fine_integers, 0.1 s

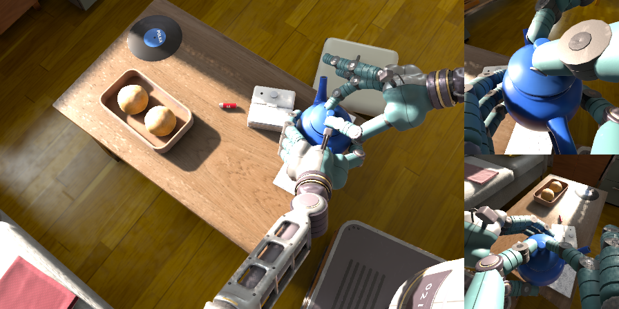R 483 -365 748, 76 27 -59, 36 -93 2, 17, tips 0 -25 232, 37 138 227, 0 21 234, -37 138 227. L 490 -350 628, 14 -80 -58, -98 -17 -1, 147, tips 0 90 231, 37 -80 234, 0 -85 234, -37 -74 235. Camera 460 158 1727, 20 -29 -93, -89 -44 -5
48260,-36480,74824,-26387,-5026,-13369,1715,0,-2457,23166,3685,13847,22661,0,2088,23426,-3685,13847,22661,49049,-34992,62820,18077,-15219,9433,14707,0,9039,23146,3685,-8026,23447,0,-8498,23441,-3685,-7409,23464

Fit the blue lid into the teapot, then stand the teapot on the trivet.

48244,-36528,74037,-26426,-5014,-13347,267,0,-1975,23038,3685,14214,22414,0,1195,23124,-3685,14214,22414,49043,-34980,62987,18031,-15204,9466,13229,0,6296,23181,3685,-6427,23449,0,-6987,23539,-3685,-5920,23389
